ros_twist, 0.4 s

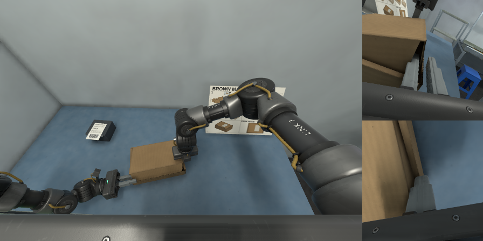R 396 -16 87, 1 1 -100, 23 -97 -1, 0. L 300 218 92, 23 -97 0, -95 -22 20, 13. Base. Head 0 52. Camera 122 0 753, 62 0 -79, 0 -100 0

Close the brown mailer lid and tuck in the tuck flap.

right_twist: {linear: {x: 0.000, y: 0.000, z: 0.000}, angular: {x: 0.00, y: 0.00, z: 0.00}}
right_gripper: {position: 0.002}
left_twist: {linear: {x: -0.014, y: 0.058, z: 0.000}, angular: {x: 0.00, y: 0.00, z: 0.00}}
left_gripper: {position: 0.010}
cmd_vel: {linear: {x: 0.000, y: 0.000}, angular: {z: 0.000}}
head: {pan: 0.00, tilt: 0.00}
